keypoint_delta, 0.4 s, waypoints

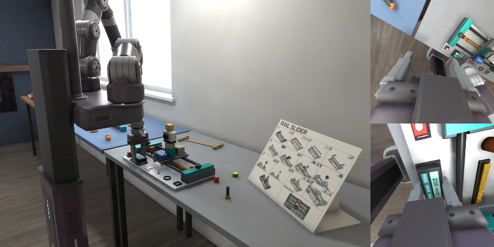R -239 525 1403, 0 100 0, 79 0 61, 43. L -351 216 1617, 0 100 0, 85 0 -53, 85. Base. Camera 567, 0 24 97, 100 1 0

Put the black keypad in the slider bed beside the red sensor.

R500505500507501506491501494 L500500500499500499499500499 B500500500
